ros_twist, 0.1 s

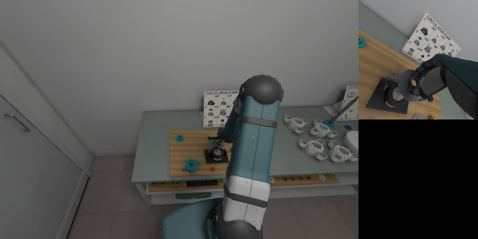R 512 -188 957, 0 0 -100, 91 -42 0, 25, tips 15 26 124, 24 66 126, 6 67 125. Camera 18 158 1739, 67 -12 -73, -18 -98 0

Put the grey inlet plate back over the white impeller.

twist: {linear: {x: -0.014, y: -0.013, z: -0.138}, angular: {x: 0.00, y: 0.00, z: 0.00}}
gripper: {position: 0.011}
thumb: {thumb_x: 0.000, thumb_y: 0.000, thumb_z: 0.000}
index: {index_x: 0.000, index_y: 0.000, index_z: 0.000}
middle: {middle_x: 0.000, middle_y: 0.000, middle_z: 0.000}
